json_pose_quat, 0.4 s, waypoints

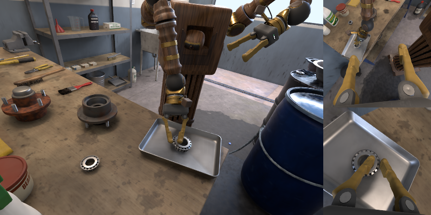R 604 -204 36, 70 -7 -71, -11 -99 -1, 14. L 436 40 302, -7 -75 -66, -100 4 7, 100. Camera 987 -359 427, -81 20 -55, 17 98 10
{"right": {"position": [0.604, -0.204, 0.036], "rotation": [0.017, 0.924, -0.052, 0.377], "gripper": 0.014}, "left": {"position": [0.436, 0.040, 0.302], "rotation": [0.318, 0.642, -0.645, 0.264], "gripper": 0.100}}

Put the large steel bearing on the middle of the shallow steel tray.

{"right": {"position": [0.603, -0.205, 0.035], "rotation": [0.021, 0.927, -0.049, 0.372], "gripper": 0.034}, "left": {"position": [0.436, 0.039, 0.302], "rotation": [0.318, 0.642, -0.645, 0.265]}}
